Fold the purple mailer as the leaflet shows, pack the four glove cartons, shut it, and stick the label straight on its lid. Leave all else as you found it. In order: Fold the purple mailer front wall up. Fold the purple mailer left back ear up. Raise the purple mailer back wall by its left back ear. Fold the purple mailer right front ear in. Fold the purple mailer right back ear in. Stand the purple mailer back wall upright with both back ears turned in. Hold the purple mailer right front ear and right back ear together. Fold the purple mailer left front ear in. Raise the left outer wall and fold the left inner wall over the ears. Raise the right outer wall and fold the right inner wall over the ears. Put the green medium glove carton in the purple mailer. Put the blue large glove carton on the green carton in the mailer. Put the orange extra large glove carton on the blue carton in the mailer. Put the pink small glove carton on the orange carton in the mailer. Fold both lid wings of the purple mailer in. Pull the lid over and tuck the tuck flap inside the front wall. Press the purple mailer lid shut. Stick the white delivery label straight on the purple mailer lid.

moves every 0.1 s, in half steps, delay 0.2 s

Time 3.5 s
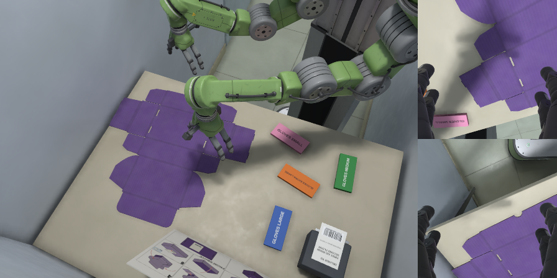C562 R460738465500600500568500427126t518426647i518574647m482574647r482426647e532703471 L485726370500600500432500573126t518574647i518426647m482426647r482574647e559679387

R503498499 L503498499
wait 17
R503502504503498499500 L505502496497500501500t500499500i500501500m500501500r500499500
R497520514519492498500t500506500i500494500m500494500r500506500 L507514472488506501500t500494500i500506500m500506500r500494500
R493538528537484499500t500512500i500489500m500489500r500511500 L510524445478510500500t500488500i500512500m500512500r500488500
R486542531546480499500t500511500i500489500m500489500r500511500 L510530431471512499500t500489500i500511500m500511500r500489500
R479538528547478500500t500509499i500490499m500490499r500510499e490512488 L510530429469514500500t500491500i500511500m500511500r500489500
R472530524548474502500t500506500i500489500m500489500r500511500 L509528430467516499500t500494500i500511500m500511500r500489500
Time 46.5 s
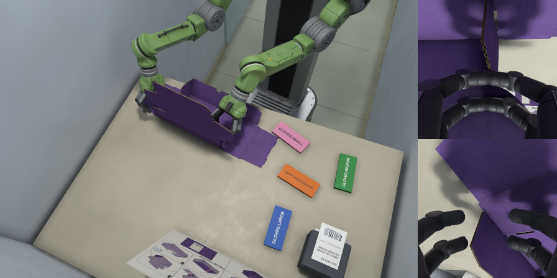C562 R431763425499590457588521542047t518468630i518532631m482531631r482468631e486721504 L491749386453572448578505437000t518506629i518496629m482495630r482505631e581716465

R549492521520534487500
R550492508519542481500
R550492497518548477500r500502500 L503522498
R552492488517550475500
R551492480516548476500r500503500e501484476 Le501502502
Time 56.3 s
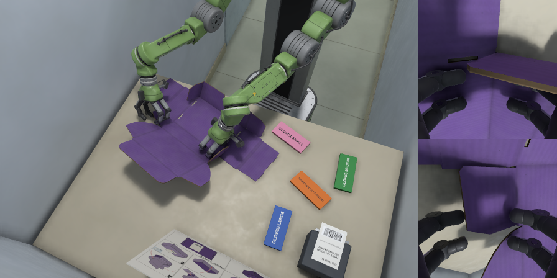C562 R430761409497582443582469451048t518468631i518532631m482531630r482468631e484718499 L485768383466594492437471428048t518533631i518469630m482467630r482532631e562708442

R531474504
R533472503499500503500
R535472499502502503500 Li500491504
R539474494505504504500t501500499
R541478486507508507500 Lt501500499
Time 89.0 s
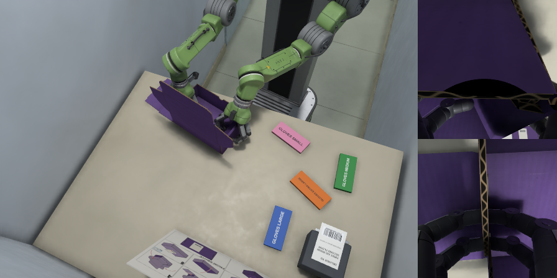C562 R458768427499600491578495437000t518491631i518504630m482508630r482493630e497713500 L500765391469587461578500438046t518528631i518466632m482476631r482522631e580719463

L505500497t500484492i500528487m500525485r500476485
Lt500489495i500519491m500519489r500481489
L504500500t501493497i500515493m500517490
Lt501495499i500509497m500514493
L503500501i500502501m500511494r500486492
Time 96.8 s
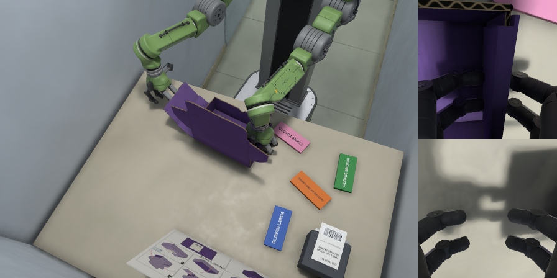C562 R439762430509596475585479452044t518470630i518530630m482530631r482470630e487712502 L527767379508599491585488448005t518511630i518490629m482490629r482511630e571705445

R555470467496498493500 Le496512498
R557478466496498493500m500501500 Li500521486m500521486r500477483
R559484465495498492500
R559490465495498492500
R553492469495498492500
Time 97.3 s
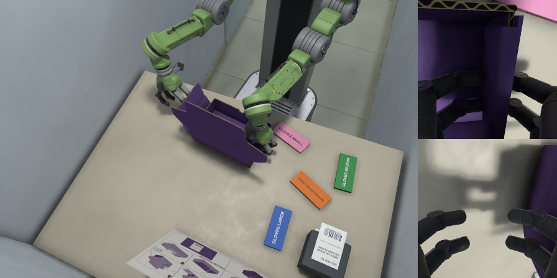C562 R453754421515594471584472454044t518470630i518530630m482530631r482470630e490710500 L527767379509599490584487448005t518511630i518490629m482490629r482511630e571707445

R531494482
hold
hold
hold
hold
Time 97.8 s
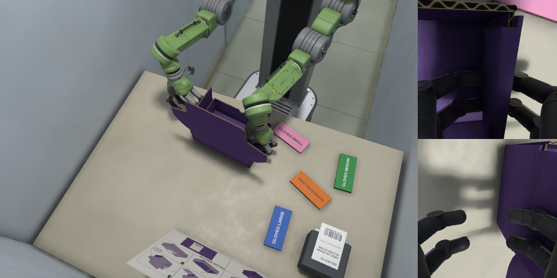C562 R464752415520593468583467456044t518470630i518530630m482530631r482470630e493709498 L527767379509599490585487448005t518511630i518490629m482490629r482511630e571707445

R521486496500500504500i500500501
R541474490501500509500m500499500 Lt501486489i500520487
R549472488502500511500i500501501
R551476484501502513500
R551488480502504518500 L502502503
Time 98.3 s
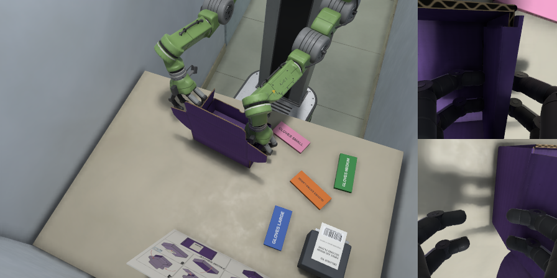C562 R467750414517593468584469456042t518470630i518528631m482530631r482470630e495709498 L527767379509599490584487448005t518511629i518490629m482490629r482511630e571708445

R548504474502504525500i500505501
R536524475493506530500m500501500 L503500501502500503500
R524542478485508533500i500505501 L504500500505500508500
R510552486482506531500i500505501 L504498500509498514500
R502558492480506529500i500505502 L507496500510498515500
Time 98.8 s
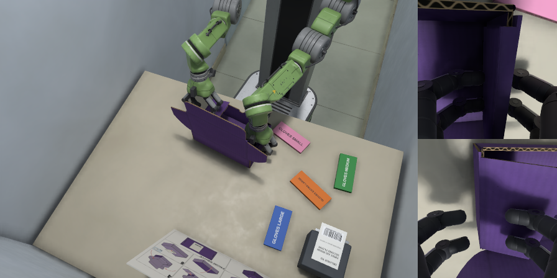C562 R478748408498595467587485453042t518470630i518528630m482530631r482470630e504711499 L527767379507599490584489448005t520511629i518490629m482490629r482511630e571708445

R498560497486506523500 L504496500506500510500
R497556499495504518500
R498536501i500499501
R497514502499502503500i500498500
Ri500497500 L501498502
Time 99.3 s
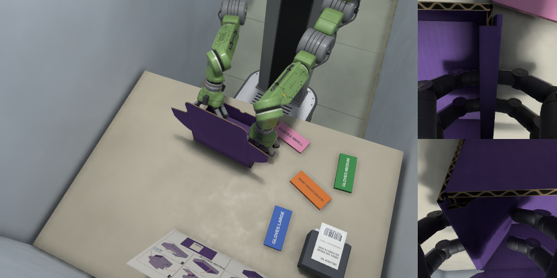C562 R479762405476587457586499449048t518470630i518534631m482530631r482470630e510721506 L528767379497600497585500448005t520510629i518490630m482490630r482510630e574707444

Ri500496499
Ri500496499
Rt500504500i500499500m500497500r500503500
R499500503t500506500m500495500r500505500
Rm500495500
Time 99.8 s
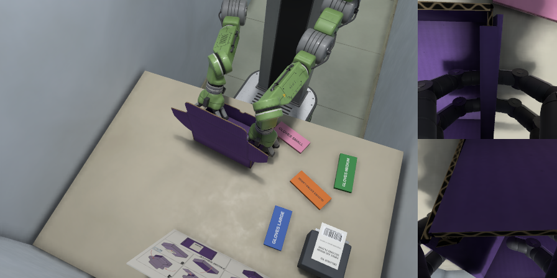C562 R479764405474587457586500448048t518470630i518534632m482530631r482470630e510722507 L528767379498600497585500448005t520510629i518490630m482490630r482510630e574707444

R498500504t500503500m500495500r500505500
R498500504t500502500m500495500r500505500
R496500505m500495500r500505500
Rm500499500r500505500
R498500504t500502500m500500499r500505500
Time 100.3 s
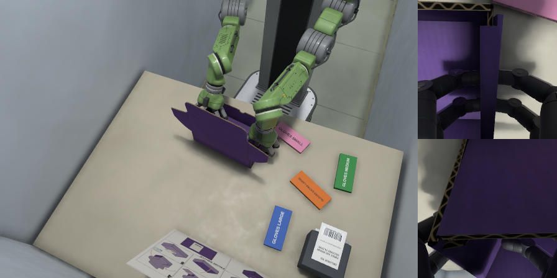C562 R478764405474587457586500449042t518476630i518534632m482524631r482477630e510722507 L528767379498600497585500448005t520510629i518490630m482490630r482510630e574707444

R496502505m500500499r500505500
Rt500502500r500499500
R498500504t500502500r500498500
R498500504t500502500m500499500 Lt498486490i501521487m501521486r501477483
R495500503t500502500 Li501521487m501521486r501477483
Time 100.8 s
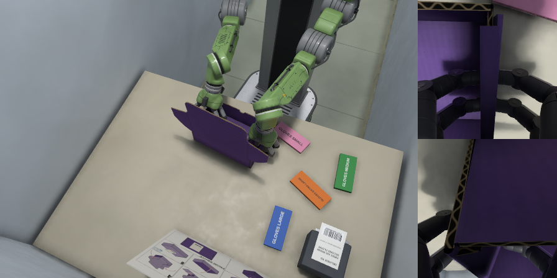C562 R477765406474587457586500449039t518478631i518534632m482525631r482482630e510722507 L528767379498600497585500448005t520510629i518490630m482490630r482510630e574707444

Rt500502500m500499500 Li501521486m501521486r501477483
R498500504m500499500 Lt500487490i501521486m501521485r501478483
R498500504t500501500m500499500 Li501521486m501522485r501478483
R495500503t500501500 Li501521486m501522485r501478483
Rm500499500 Li501521486m501521485r501478483
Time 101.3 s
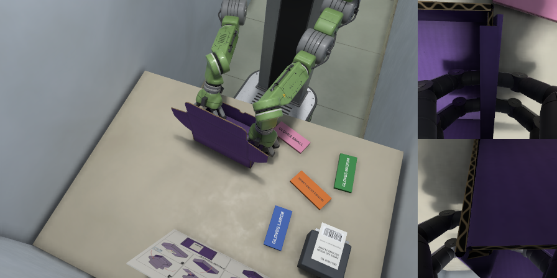C562 R477765406474587457586500449036t518481631i518534632m482526631r482480631e509722508 L528767379498600497585500448004t518510629i518490630m482490630r482510630e574707444

R498500504t500497499i500496499m500496499r500503499 Li501521486m501521485r501478483
R498500504t500502497i500487496m500488495r500511495 Li501521486m501521485r501478483
R496500505t500509494i500478491m500479489r500519489 Li501521486m501522485r501478483
Rt500513493i500474488m500475486r500521487
Rr500517490
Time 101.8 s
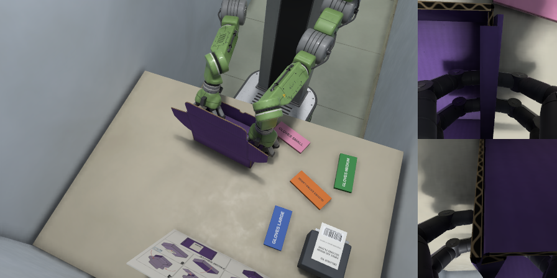C562 R476765407474587457586500449034t518481629i518531631m482525631r482484629e509722508 L528767379498600497585500448004t518510629i518490630m482490630r482510630e574707444

R498498504t500505498i500482491m500480489
Rt500504500i500488494m500483492r500514493
R501498502t500505500i500490496m500484493r500514494 Lt500490493i501516490m501517490r501482488
R501504502t500503501i500495498m500488495r500511496 Lt500496498i500506497m500506497r500493496
R501512502t500501501i500497499m500491496r500509497 Lt500501500i500500501m500500501r500501500
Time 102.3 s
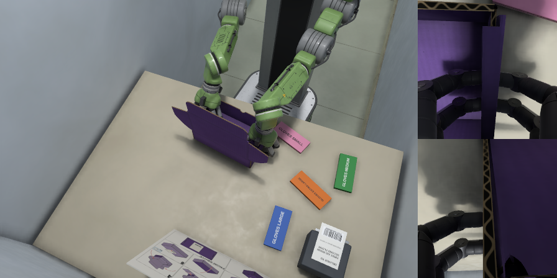C562 R475765407474587457586500448006t518492624i518514625m482514626r482492625e509722508 L528767379498600497585500448004t518510629i518490630m482490630r482510630e574707444

R501516502t500499501i500499499m500492496r500507497 Lt500502500i500499500m500499500
R501522502t500498501i500501500m500494497r500505498 Lt500502500i500498500m500498500r500502500
R499526503t500498501i500502500m500495498r500504499 Lt500502499i500498499m500498499r500502499
R500526504i500503501m500497499r500504499 Lt500505500i500494500m500494500r500506500
Rt500498501m500497500r500503500 Lt501511502i500489500m500489500r500511500
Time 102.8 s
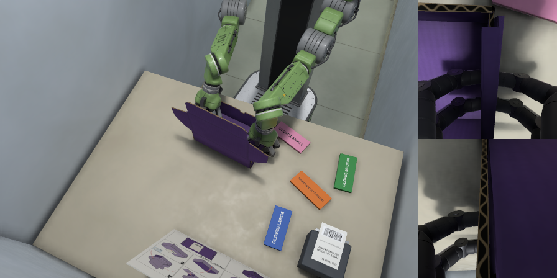C562 R475767407474586456586500448007t518491626i518515626m482514627r482492627e509723508 L528767379498600497585500448008t517513630i518488631m482488631r482512631e574707444

R500516504i500502501m500498500r500502500 Lt501514502i500486500m500486500r500514500
Ri500502501 Lt501510502
Rt500499501 Li500494500m500494500r500506500
hold
Lt500500499
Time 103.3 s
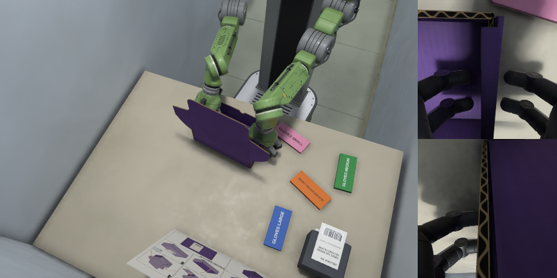C562 R475768407475587457586500449013t518489628i518518627m482514627r482492627e509723508 L528767379498600497585500448036t518527631i518475630m482474630r482526630e574707444

hold
R500500500500500500500
hold
Rm500498500
Rt500503500i500497500m500495500r500505500
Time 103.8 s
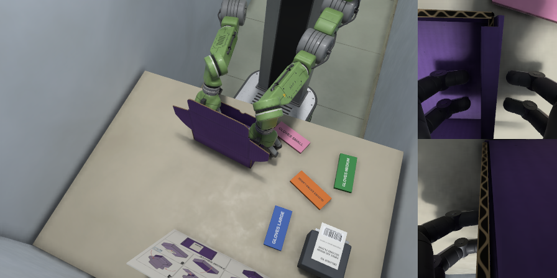C562 R475768407475587458586500449014t518488628i518519628m482514628r482492628e509722508 L528767379498600497585500448039t519528631i518472630m482472630r482528630e574707444

hold
Rm500495499r500505499
hold
R501502502m500496498r500504498 L500496500
R500500504t500494501i500504501m500501500r500497500 L501484502
R500494504t500486503i500509502m500510501r500486501 L501470502
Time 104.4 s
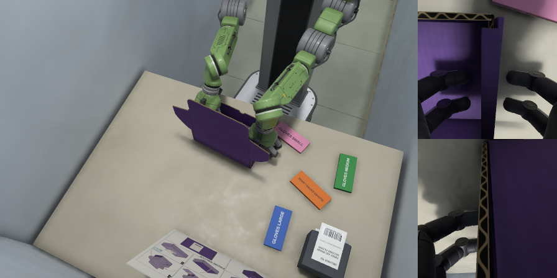C562 R475768407475587457586500449009t518491628i518516628m482514629r482492629e509723508 L528767379498600497585500448039t519528631i518472630m482472630r482528630e574707444

R500478504502500499500t500482503i500511503m500514502r500481502 L499460503
R499456503505500497500i500509502m500513502r500484502 L499454503
R499438503510500496500m500507501 L501448502
R501426502510500494500 L501446502
R500422504512500493500 L505444504500500500500
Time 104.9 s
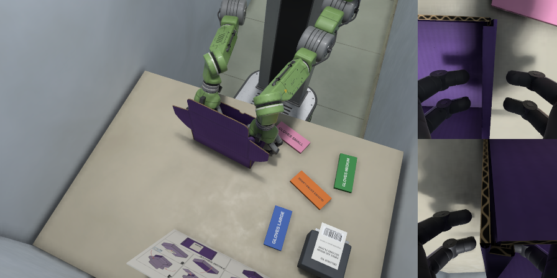C562 R475763407476588459586500449036t518474632i518526630m482526630r482476630e509721507 L528759379498600496585500448039t519528631i518472630m482472630r482528630e574704444

R499424513512500493500t500500499r500499500 L513442506497500502500
R495428529512500493500 L525442510494500506500
R493434545511500491500 L537442514491500508500
R491438558511500491500 L550442518488500510500e535508532
R489442564511500491500 L555440520486500511500e537518536
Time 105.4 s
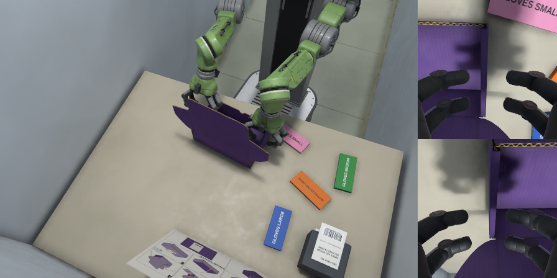C562 R475744410481593468586500449040t518472631i518528631m482528631r482472631e506712501 L530744379495600494585501448039t519528631i518472630m482472630r482528630e576699446

R488444567511500491500e494476509 L558442517486500511500e536520534
R490452559511498491500 L550450516488500510500e529518527
R494474532 L528474511e515510512
R498492511 L509492504
hold
